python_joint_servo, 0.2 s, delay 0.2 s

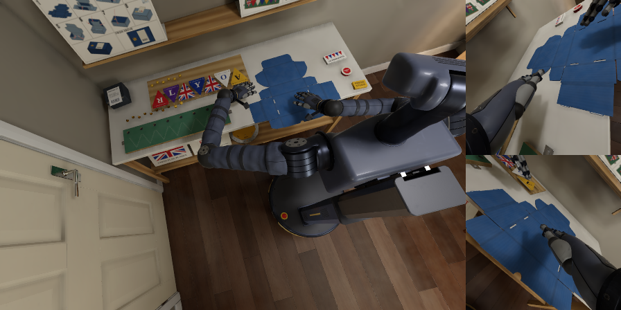R joints 32 25 -74 123 1 -89 67, 402 -9 797, 7 2 -100, 98 19 7, 30, tips 61 101 76, 26 140 101, 4 151 105, -17 140 103, -38 118 91. L joints 43 62 -58 92 88 -43 -30, 547 292 813, 5 -5 -100, -69 73 -7, 28, tips 57 -104 74, 26 -141 101, 4 -153 102, -18 -145 97, -39 -120 89. Torso joints 677. Base. Camera -86 407 1806, 33 2 -94, -24 -97 -10
right.servo_j([0.567, 0.436, -1.293, 2.141, 0.010, -1.560, 1.174])
right.gripper.move(0.030)
right.move_thumb(0.061, 0.101, 0.076)
right.move_index(0.026, 0.140, 0.101)
right.move_middle(0.004, 0.151, 0.105)
right.move_ring(-0.017, 0.140, 0.103)
right.move_little(-0.038, 0.118, 0.091)
left.servo_j([0.756, 1.074, -1.015, 1.611, 1.540, -0.746, -0.522])
left.gripper.move(0.028)
left.move_thumb(0.057, -0.104, 0.074)
left.move_index(0.026, -0.141, 0.101)
left.move_middle(0.004, -0.153, 0.102)
left.move_ring(-0.018, -0.145, 0.097)
left.move_little(-0.039, -0.120, 0.089)
torso.move(0.677)
base.move(0.000, 0.000, 0.000)

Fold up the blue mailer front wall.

right.servo_j([0.511, 0.456, -1.362, 2.094, -0.198, -1.434, 1.236])
right.gripper.move(0.028)
right.move_thumb(0.055, 0.104, 0.075)
right.move_index(0.027, 0.143, 0.097)
right.move_middle(0.004, 0.153, 0.102)
right.move_ring(-0.018, 0.145, 0.098)
right.move_little(-0.040, 0.123, 0.085)
left.servo_j([0.707, 0.973, -0.967, 1.446, 1.694, -0.700, -0.791])
left.move_index(0.027, -0.143, 0.097)
left.move_ring(-0.018, -0.145, 0.098)
left.move_little(-0.040, -0.123, 0.085)
